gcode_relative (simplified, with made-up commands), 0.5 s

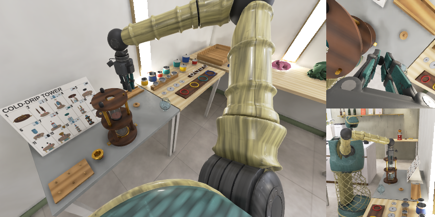R 684 -287 288, 0 0 -100, 38 -93 0, 15. Camera 114 -54 670, 56 -47 -68, -64 -77 0

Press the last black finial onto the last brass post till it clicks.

G91 G1 X-34.6 Y32.4 Z56.4 A0.0 B0.0 C0.0 S0.0
